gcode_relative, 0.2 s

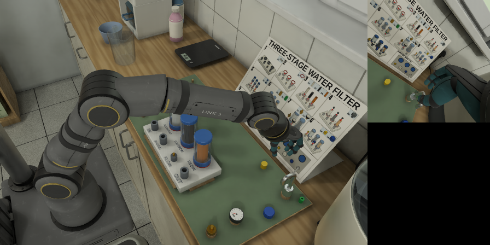R 582 -177 202, -1 0 -100, 98 -19 -1, 26, tips 12 20 105, 18 59 105, 3 58 105. Base. Camera 133 -490 822, 32 61 -72, 89 -46 -1

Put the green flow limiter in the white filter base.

G91 G1 X22.6 Y-31.4 Z-19.7 A0.3 B-0.3 C4.4 S26.2
